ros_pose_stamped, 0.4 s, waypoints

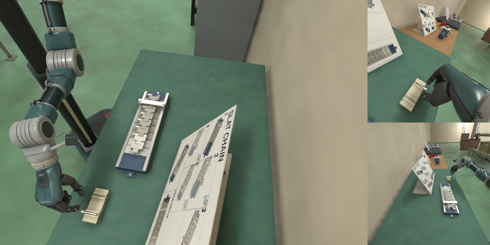R -239 -733 981, 23 -22 -95, -69 -72 0, 12, tips 15 28 125, 15 65 125, 6 44 74, -10 40 66, -21 39 60. Base. Camera -145 -1059 1611, 40 43 -81, 75 -66 2
pose: {position: {x: -0.2392, y: -0.7335, z: 0.9815}, orientation: {x: 0.916, y: -0.367, z: 0.150, w: 0.063}}
gripper: {position: 0.0115}
thumb: {thumb_x: 0.0151, thumb_y: 0.0282, thumb_z: 0.1247}
index: {index_x: 0.0151, index_y: 0.0654, index_z: 0.1251}
middle: {middle_x: 0.0058, middle_y: 0.0440, middle_z: 0.0739}
ring: {ring_x: -0.0097, ring_y: 0.0401, ring_z: 0.0658}
little: {little_x: -0.0214, little_y: 0.0393, little_z: 0.0597}
base: {forward: 0.0000, left: 0.0000, turn_left: 0.000}

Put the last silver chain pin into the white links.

pose: {position: {x: -0.2600, y: -0.7398, z: 0.9590}, orientation: {x: 0.887, y: -0.427, z: 0.155, w: 0.080}}
gripper: {position: 0.0119}
thumb: {thumb_x: 0.0148, thumb_y: 0.0285, thumb_z: 0.1242}
index: {index_x: 0.0147, index_y: 0.0659, index_z: 0.1251}
middle: {middle_x: 0.0057, middle_y: 0.0439, middle_z: 0.0738}
ring: {ring_x: -0.0105, ring_y: 0.0402, ring_z: 0.0657}
little: {little_x: -0.0214, little_y: 0.0393, little_z: 0.0600}
base: {forward: 0.0001, left: -0.0001, turn_left: 0.000}
